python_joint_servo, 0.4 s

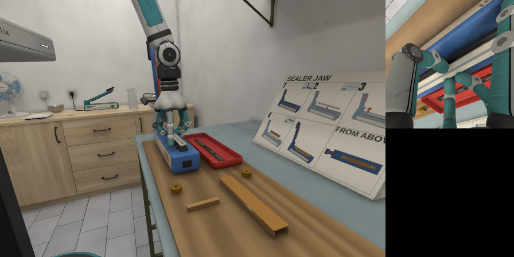R joints 0 55 105 -4 20 -3, 547 -6 85, 0 -2 -100, 99 11 0, 15, tips 0 -16 133, 98 -31 142, 10 13 133, -9 12 133, -98 -32 141. Torso joints 868. Camera 473 -615 266, 22 94 -25, 97 -24 -4
arm.servo_j([0.001, 0.961, 1.836, -0.067, 0.341, -0.047])
arm.gripper.move(0.015)
arm.move_thumb(0.000, -0.016, 0.133)
arm.move_index(0.098, -0.031, 0.142)
arm.move_middle(0.010, 0.013, 0.133)
arm.move_ring(-0.009, 0.012, 0.133)
arm.move_little(-0.098, -0.032, 0.141)
torso.move(0.868)

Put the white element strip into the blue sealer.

arm.servo_j([-0.002, 0.975, 1.823, -0.086, 0.348, -0.025])
arm.gripper.move(0.000)
arm.move_thumb(0.000, -0.009, 0.127)
arm.move_index(0.100, -0.032, 0.141)
arm.move_middle(0.010, 0.010, 0.132)
arm.move_ring(-0.010, 0.007, 0.131)
arm.move_little(-0.100, -0.032, 0.140)
